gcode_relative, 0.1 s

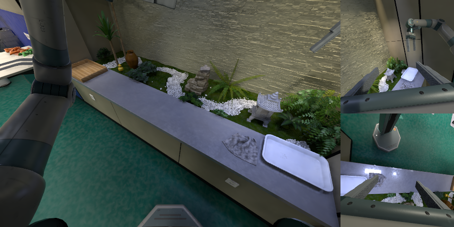R 434 -429 1374, 10 34 -94, 52 78 34, 128. L 540 3 1491, 11 -96 -25, -99 -9 -9, 128. Base. Head 0 47. Camera 134 -2 1511, 68 0 -73, 0 -100 0

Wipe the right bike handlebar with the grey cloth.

T1 G91 G1 X7.3 Y3.2 Z-6.3 A4.4 B1.9 C-5.9 S128.0
